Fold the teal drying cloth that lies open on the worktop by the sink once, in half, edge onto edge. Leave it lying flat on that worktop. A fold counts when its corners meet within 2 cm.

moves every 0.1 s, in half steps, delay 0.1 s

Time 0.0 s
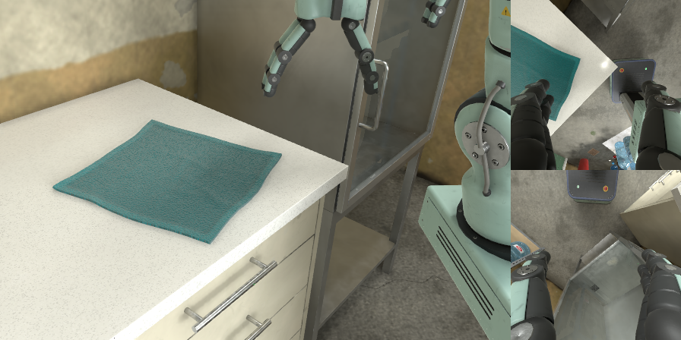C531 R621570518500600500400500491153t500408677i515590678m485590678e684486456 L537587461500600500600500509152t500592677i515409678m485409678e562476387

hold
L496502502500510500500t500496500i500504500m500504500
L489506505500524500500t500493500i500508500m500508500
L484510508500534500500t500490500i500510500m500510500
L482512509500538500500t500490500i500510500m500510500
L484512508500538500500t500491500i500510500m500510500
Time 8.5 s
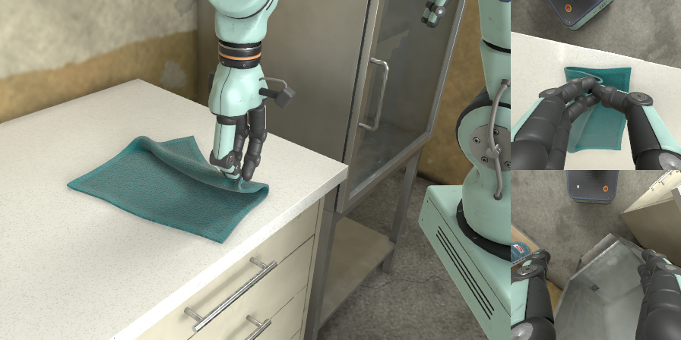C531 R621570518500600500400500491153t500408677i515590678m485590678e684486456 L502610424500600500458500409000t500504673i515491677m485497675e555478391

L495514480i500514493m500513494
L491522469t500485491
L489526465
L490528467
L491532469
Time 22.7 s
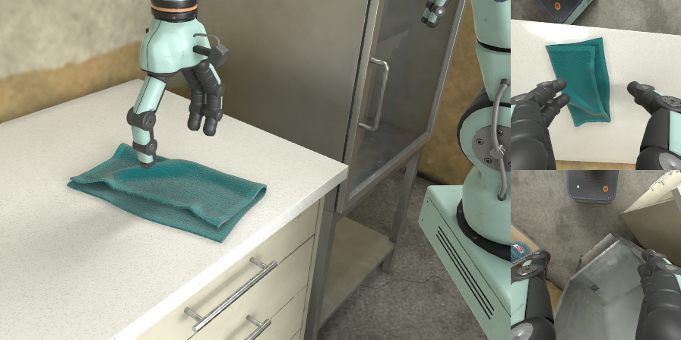C531 R621570518500600500400500491153t500408677i515590678m485590678e684486456 L481596420500600500447500415098t500564677i515444678m485444678e552479393

L528532493500504500500t500492500i500512500m500511500
L528534493500504500500t500491500i500512500m500512500
L526536494500504500500t500491500i500512500m500512500
L523536493500504500500t500491500i500510500m500511500
L520538495500504500500t500490500i500505500m500505500
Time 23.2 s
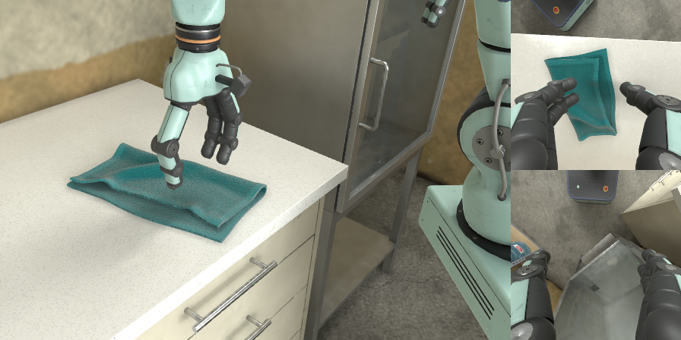C531 R621570518500600500400500491153t500408677i515590678m485590678e684486456 L488604418500600500444500417070t500552677i515460678m485459678e553479393

L516540496500504500500t500490500i500504500m500504500
L510534497500504500500t500489500i500502500
L504526498t500498500i500503500m500503500
L502514499500502500500t500491498i500508498m500509498
Lt500497500i500499500m500499500
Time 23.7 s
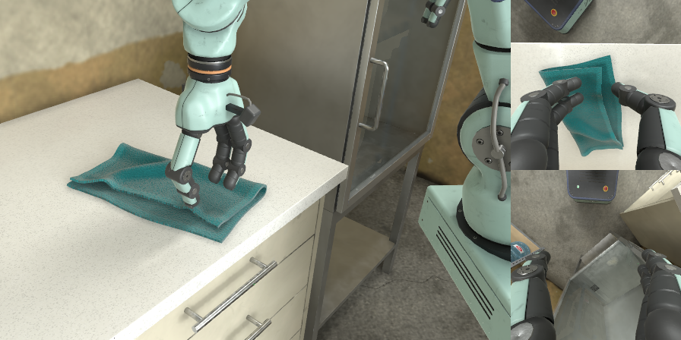C531 R621570518500600500400500491153t500408677i515590678m485590678e684486456 L492614417500600500441500419049t500539677i515467678m485467678e549480396

Lt500496500i500501500m500501500
Lt500500501i500496501m500496501
L500502500
L500516500t500501500
L502530499
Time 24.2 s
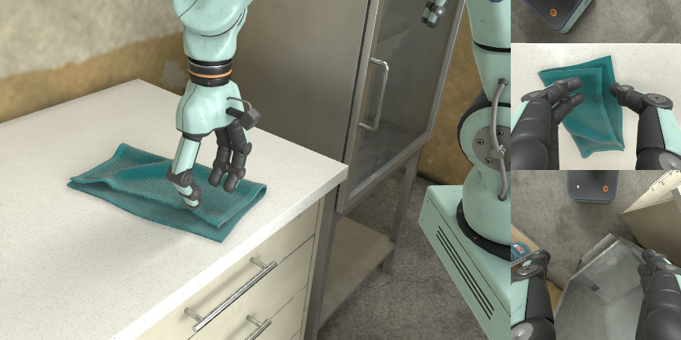C531 R621570518500600500400500491153t500408677i515590678m485590678e684486456 L492615417500600500441500419045t500535677i515467678m485467678e549480396

L500536500
L500534500
L500526500
L500518500
hold
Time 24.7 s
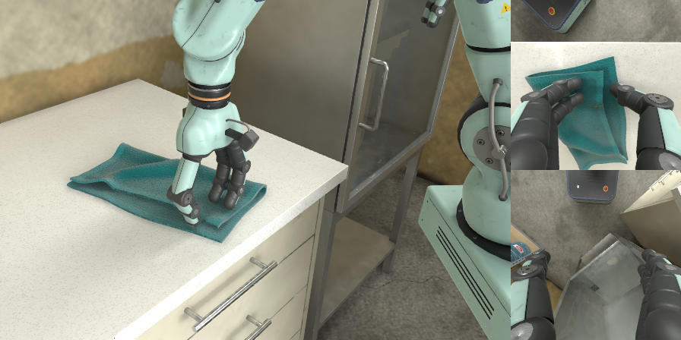C531 R621570518500600500400500491153t500408677i515590678m485590678e684486456 L492623417500600500441500419046t500535676i515467678m485467678e543483401

hold
hold
L500502500m500499500
Lt500499500i500501500m500501500
L504502503502500499500
L504502504504500498500t500492498i500506499m500506499
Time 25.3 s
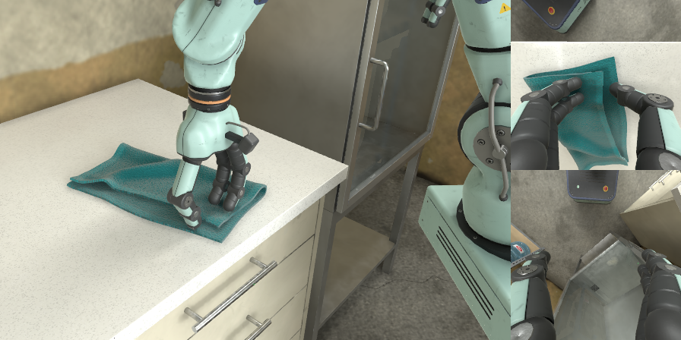C531 R621570518500600500400500491153t500408677i515590678m485590678e684486456 L492624417500600500441500419045t500535676i515467678m485467678e543483401

L504502504t500482495i500513497m500513497
L505502506t500474491i500520494m500520494
L505500506t500479493i500518495m500518495
L504500507t500486495i500514496m500514496
L503500505t500492498i500510498m500510498
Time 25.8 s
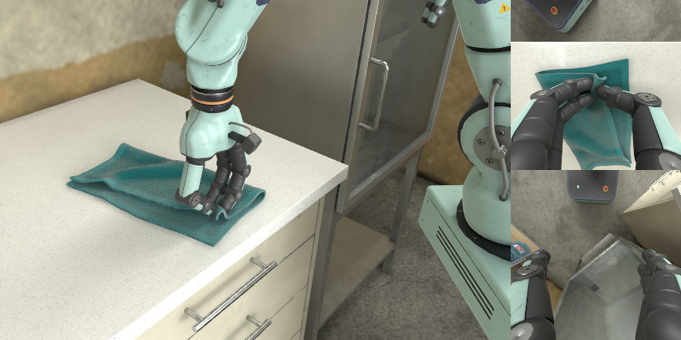C531 R621570518500600500400500491153t500408677i515590678m485590678e684486456 L493624419501600502441502419000t500509669i515488673m485488673e543483401

L505500506t500492499
L505498506t500490497i500509498m500510498
L504498507i500510497
L502500504t500492498i500509498
Lt500495499i500506499m500507499
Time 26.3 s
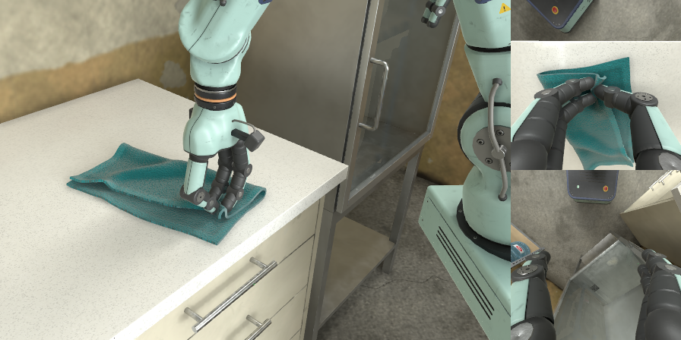C531 R621570518500600500400500491153t500408677i515590678m485590678e684486456 L494624421501600502441502419000t500509672i515489675m485489675e544483401

Lt500497500i500504499m500504499
Lt500491497i500510497m500510497
Lt500485493i500514494m500514494
L500496500t500484492i500515494m500515494
L499488498t500483492i500515494
L497478495500496500500m500515494
L498470492498488501500i500516493m500516493
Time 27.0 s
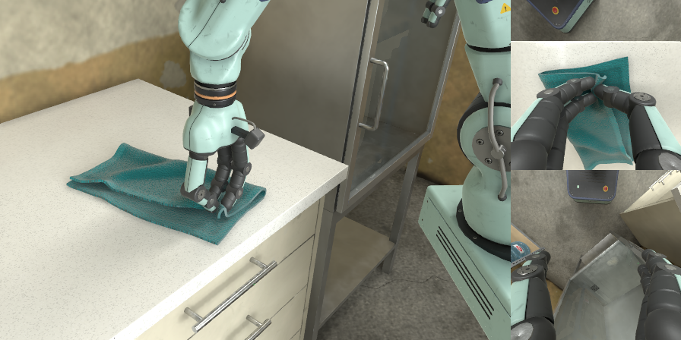C531 R621570518500600500400500491153t500408677i515590678m485590678e684486456 L494621420501600502442502419000t500508673i515490676m485490677e545482400

L499472494496486502500t500483491
L500486496
hold
hold
hold
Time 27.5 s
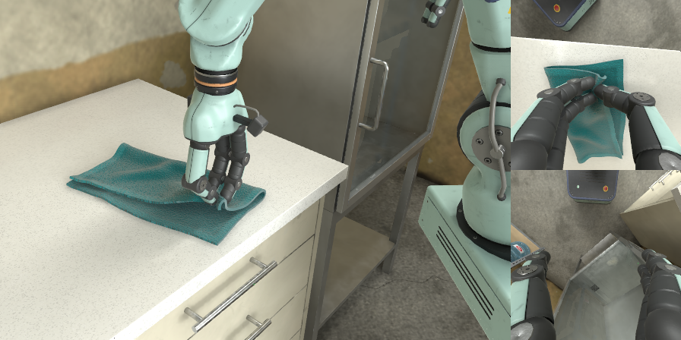C531 R621570518500600500400500491153t500408677i515590678m485590678e684486456 L494618419500600500447500415000t500508673i515490676m485490677e548481397

hold
L501498493500498500500
L500496487500496500500
L500496482500494500500
L500500482
L500506482500496500500
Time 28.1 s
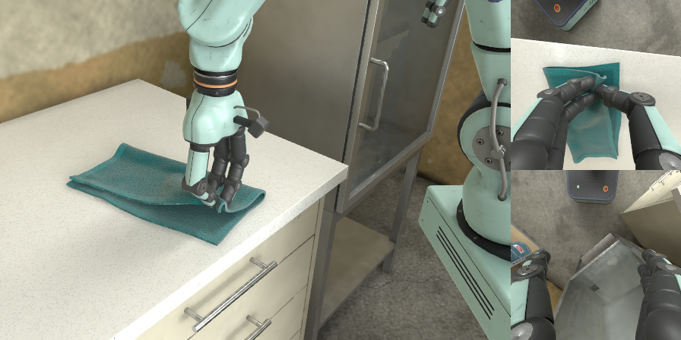C531 R621570518500600500400500491153t500408677i515590678m485590678e684486456 L494617416500600500450500414000t500508673i515490676m485490677e549481396

L500508482500494500500
L499510485500494500500
L501512488500496500500
hold
L501502497
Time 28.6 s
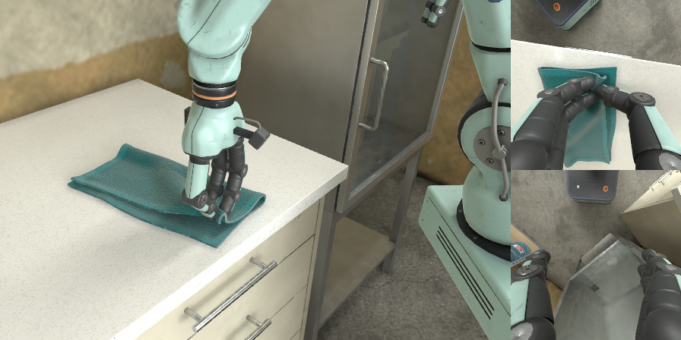C531 R621570518500600500400500491153t500408677i515590678m485590678e684486456 L494620412500600500453500412000t500508673i515490676m485490677e547481397

L500500500
L500500500
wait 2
L500502496
L499506494
Lt500493496i500507496m500507496
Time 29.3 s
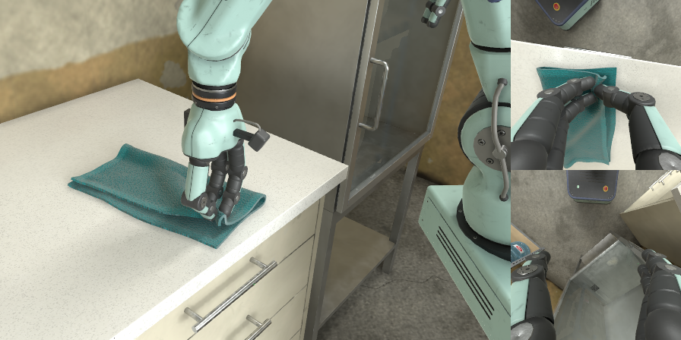C531 R621570518500600500400500491153t500408677i515590678m485590678e684486456 L493621412500600500453500412000t500508673i515490676m485490677e547481397

Lt500511501i500490500m500490500
Lt500524503i500479501m500479501
Lt500526504i500477502m500477502
Lt500516502i500485501m500485501
Li500494501m500494501
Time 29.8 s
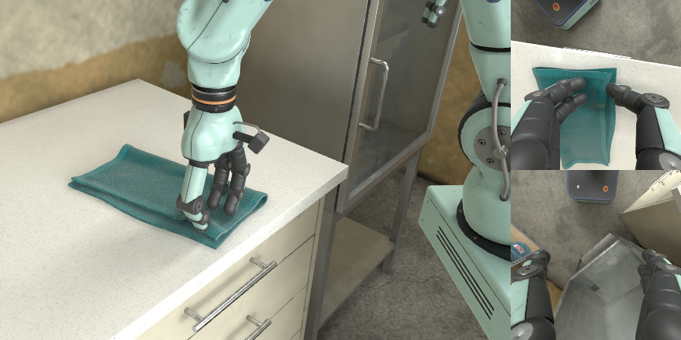C531 R621570518500600500400500491153t500408677i515590678m485590678e684486456 L493621411500600500453500412042t500533676i515468678m485469678e547481397

Lt500501500m500499500
hold
Li500501500
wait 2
L499482498
L496462497t500499500i500501500
L491440500t500512504i500488503m500487503
L484426504t500539505i500466504m500468504
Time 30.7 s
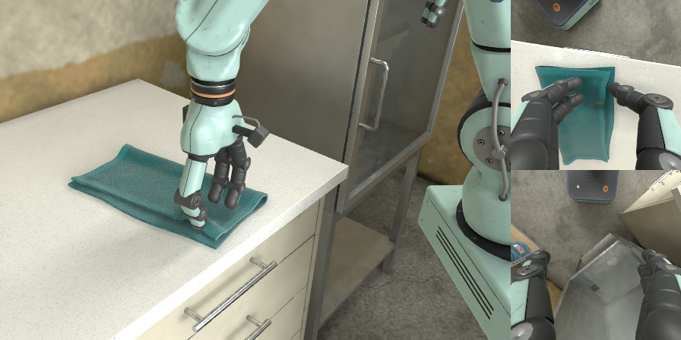C531 R621570518500600500400500491153t500408677i515590678m485590678e684486456 L493616411500600500453500412045t500535677i515467678m485467678e551479394

L474422506t500549501i500448500m500448500
L467426510t500539497i500460498m500460498
L461430515t500522495i500476495m500477496
L454436520t500510496i500490497m500490497
L447442524
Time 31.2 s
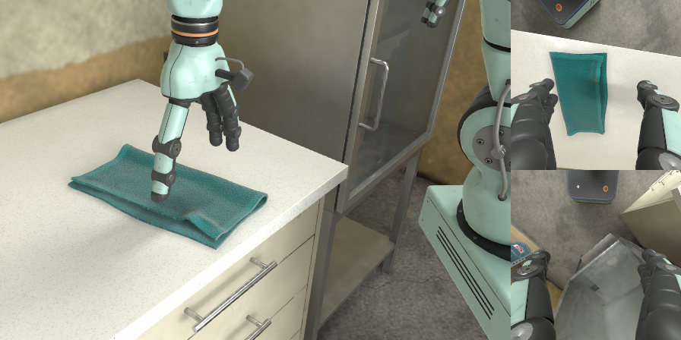C531 R621570518500600500400500491153t500408677i515590678m485590678e684486456 L485596414500600500453500412152t500589678i515413679m485414679e555478390

L441448525t500502499
L436454528
L436460529
L446470527
L459480520
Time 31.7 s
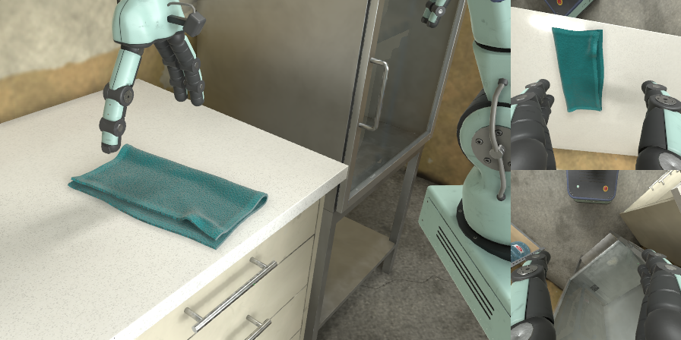C531 R621570518500600500400500491153t500408677i515590678m485590678e684486456 L470584420500600500453500412152t500592676i515410678m485410678e549480396

L478488509
L493496504
hold
hold
hold
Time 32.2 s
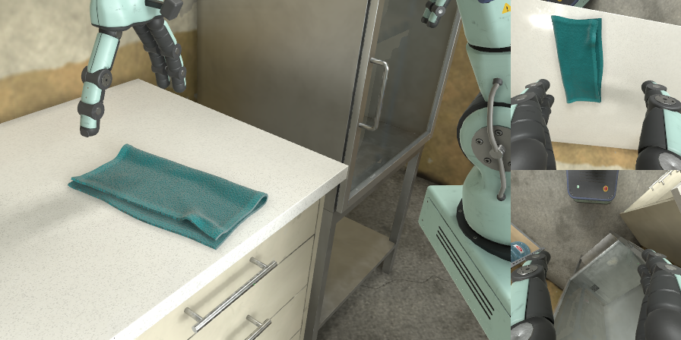C531 R621570518500600500400500491153t500408677i515590678m485590678e684486456 L464581423500600500453500412152t500592676i515410678m485410678e545482400

hold
hold
hold
hold
hold
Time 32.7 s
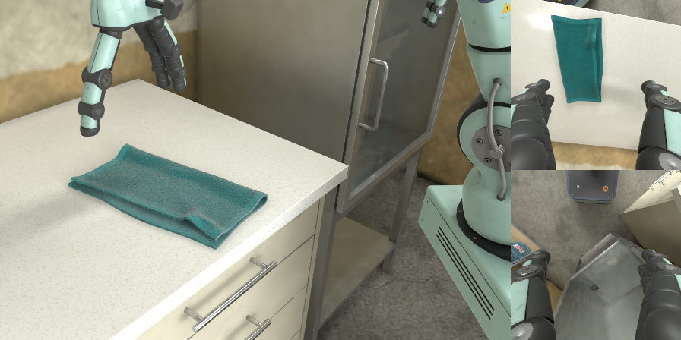C531 R621570518500600500400500491153t500408677i515590678m485590678e684486456 L464581423500600500453500412152t500592676i515410678m485410678e545482400

hold
hold
hold
hold
hold
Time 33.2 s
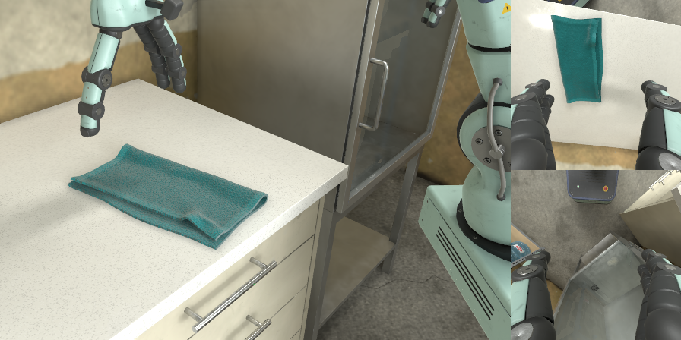C531 R621570518500600500400500491153t500408677i515590678m485590678e684486456 L464581423500600500453500412152t500592676i515410678m485410678e545482400

done
